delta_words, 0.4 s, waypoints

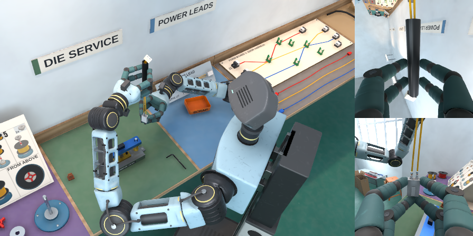R -24 1027 854, -45 0 -89, -89 -8 45, 16, tips 19 -16 130, 19 16 131, -19 7 130, -19 -4 130. L -34 798 846, 47 0 88, -88 0 47, 17, tips 19 16 131, 19 -17 131, -19 -16 131, -19 16 131. Base. Camera 1284, 7 76 64, 100 -9 0

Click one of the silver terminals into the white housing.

R right 0 close 15t500510497i500485494m500486493r500513493 L right 0 close 15t500497499i500506498m500507498r500494498
